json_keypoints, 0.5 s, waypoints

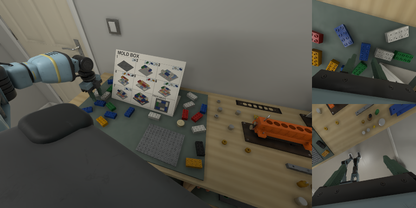R 368 -330 332, 0 0 -100, 0 -100 0, 110. L 399 633 78, 0 0 -100, 97 25 0, 45. Base. Head 33 45. Camera 128 45 565, 59 38 -71, 54 -84 0
{"right": {"points": [367.9, -330.5, 451.6, 368.2, -265.2, 331.7, 368.3, -395.2, 331.4]}, "left": {"points": [399.1, 633.2, 197.7, 430.6, 641.2, 77.7, 367.7, 625.0, 77.7]}, "base": [0.0, 0.0, 0.000], "head": [0.576, 0.787]}

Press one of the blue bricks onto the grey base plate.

{"right": {"points": [367.6, -330.6, 451.8, 367.9, -265.3, 331.9, 368.0, -395.3, 331.6]}, "left": {"points": [400.9, 636.0, 180.2, 430.7, 645.9, 59.9, 368.7, 626.5, 60.5]}, "base": [-0.1, -0.1, 0.000]}
